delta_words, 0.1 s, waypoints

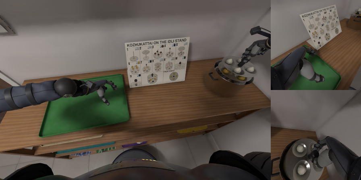R 625 401 498, 0 100 -1, 51 1 86, 24, tips 15 27 124, 24 63 124, 5 68 125, -10 43 56, -22 42 51. L -129 487 307, 46 88 -14, -24 -3 -97, 85, tips 15 3 124, 24 -96 125, 6 -97 125, -10 -40 66, -22 -39 60. Base. Head -3 55. Camera 639, 0 82 57, 100 0 0

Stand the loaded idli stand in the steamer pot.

R left 3 down 19 near 2 tipaway 0 close 16t505541480i497483493m500477489r500500500l500500500 L left 2 up 1 near 2 tipright 1t500500500i500500500m500500500r500500501l500500499 B500500500 E497498
